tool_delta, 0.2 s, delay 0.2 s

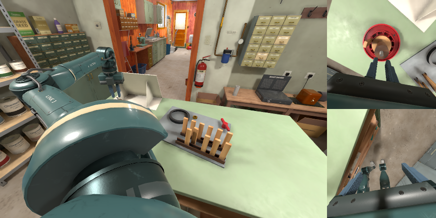R 389 312 -80, 0 100 0, 46 0 -89, 110. L -264 319 586, 0 100 0, 99 0 11, 22. Base. Head 63 35. Camera 1391, 0 58 82, 100 0 0

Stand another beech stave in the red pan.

R500500500 L461605498500500472508 B500500500
